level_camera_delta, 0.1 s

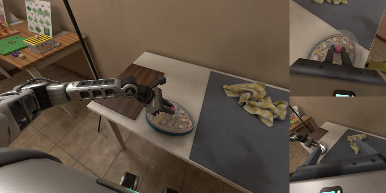R 471 91 78, -25 44 86, 96 0 27, 110. L 113 402 274, 79 61 -3, -4 0 -100, 23. Base. Head 17 49. Camera 476, 0 76 65, 100 0 0

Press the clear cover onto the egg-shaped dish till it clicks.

R500500500 L500508500500499500490 B500500500 E500500
